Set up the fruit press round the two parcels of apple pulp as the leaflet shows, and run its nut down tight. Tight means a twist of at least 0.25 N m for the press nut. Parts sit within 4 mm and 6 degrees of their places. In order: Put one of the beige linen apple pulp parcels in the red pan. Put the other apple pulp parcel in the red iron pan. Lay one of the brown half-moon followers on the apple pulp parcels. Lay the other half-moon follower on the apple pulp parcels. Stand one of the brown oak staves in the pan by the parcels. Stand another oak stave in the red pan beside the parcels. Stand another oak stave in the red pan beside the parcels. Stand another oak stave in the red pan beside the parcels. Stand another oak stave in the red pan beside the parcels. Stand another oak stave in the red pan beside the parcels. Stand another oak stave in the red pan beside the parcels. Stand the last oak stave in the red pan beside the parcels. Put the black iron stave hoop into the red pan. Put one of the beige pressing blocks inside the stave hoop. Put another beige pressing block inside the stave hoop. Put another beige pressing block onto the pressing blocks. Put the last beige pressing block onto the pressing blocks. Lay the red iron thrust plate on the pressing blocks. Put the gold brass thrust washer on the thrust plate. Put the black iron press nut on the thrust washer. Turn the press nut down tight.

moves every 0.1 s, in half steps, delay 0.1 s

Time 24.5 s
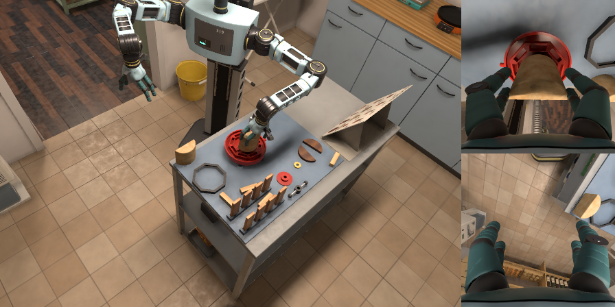C554 R420743497500600500592500460112t519434631i519566631m481566631r481434631e401699571 L545783479491599514414500449080t519548631i519452631m481445630r481555630e604728526

L499494505
L497504506496500498500
L497510506
L497510506
L497510506497500499500
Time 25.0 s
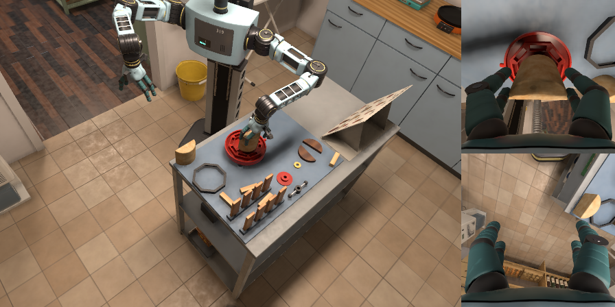C554 R420743497500600500592500460112t519434631i519566631m481566631r481434631e401699571 L545784479492599512414500449080t519548631i519452631m481446630r481555630e604728526

L497510506
L499510505
L500508504499500498500
L499508503
L499506503496500498500
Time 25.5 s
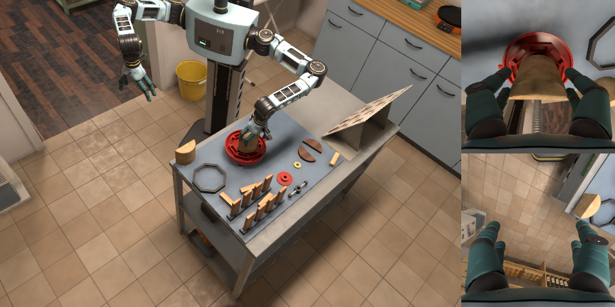C554 R420743497500600500592500460112t519434631i519566631m481566631r481434631e401699571 L545787480493599511414500449080t519548631i519452631m481445630r481555630e604729526

L498504504491500496500
L499502505490500494500
L499504505
L499506503
L499508503
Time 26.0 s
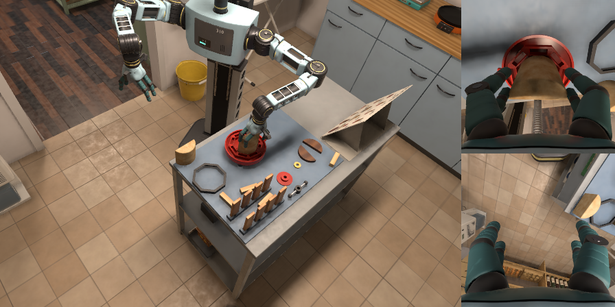C554 R420743497500600500592500460112t519434631i519566631m481566631r481434631e401699571 L545789480496600507414500449080t519548631i519452631m481446630r481555630e605729527

L499510503
L499510503504500502500
L499510503506500503500
L499508503
L499504503
